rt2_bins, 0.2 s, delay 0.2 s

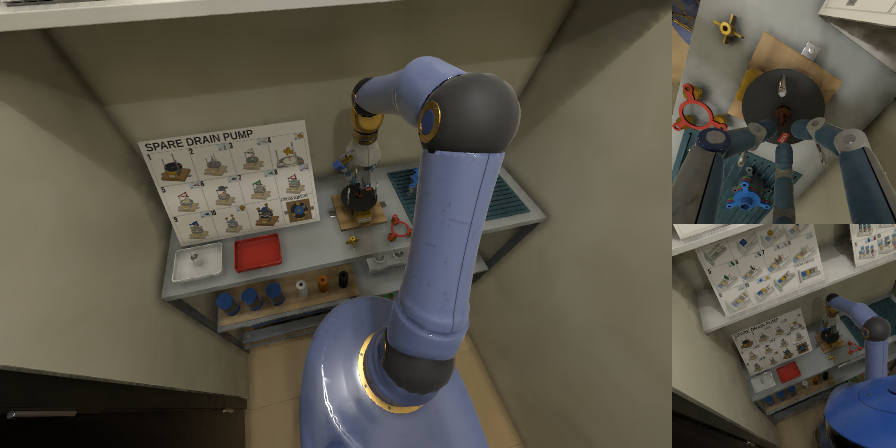R 529 -31 129, 0 0 -100, 100 4 0, 18, tips 0 -17 146, 15 9 146, -14 8 146. Base. Head -11 55. Camera 11 137 675, 57 -11 -82, -18 -98 0

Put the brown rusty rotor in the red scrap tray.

0 128 127 120 128 128 128 220 128 128 128 128 128 128 128 128 128 128 128 128 128 128
